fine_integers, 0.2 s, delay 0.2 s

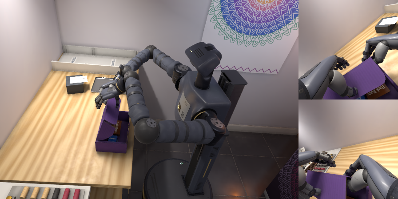R 523 -124 1034, 11 88 -47, 99 -14 -4, 5, tips 12 24 125, 20 42 123, 4 47 125, -13 51 122, -27 52 110. L 511 -57 1062, 6 -2 -100, -98 19 -6, 73, tips 15 -1 124, 21 -89 126, 4 -89 125, -13 -90 122, -28 -92 108. Base. Camera 523 846 1834, -19 -76 -62, -98 17 9
52306,-12444,103413,-16982,-14322,-9749,526,1211,2444,12458,1996,4230,12267,415,4709,12464,-1254,5106,12194,-2664,5221,11024,51098,-5670,106225,-19792,23947,-754,7273,1504,-146,12405,2097,-8912,12551,391,-8924,12529,-1254,-9039,12200,-2805,-9154,10845,0,0,0

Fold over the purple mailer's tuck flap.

50620,-14359,101109,-16270,-14737,-9055,2726,1232,1613,12371,1968,6301,12434,419,6586,12433,-1349,6673,12225,-2923,7245,11015,50661,-5624,106365,-19859,24030,-482,5612,1604,-846,12405,2096,-8907,12578,396,-8991,12548,-1258,-9022,12200,-2802,-9152,10849,3,0,-3
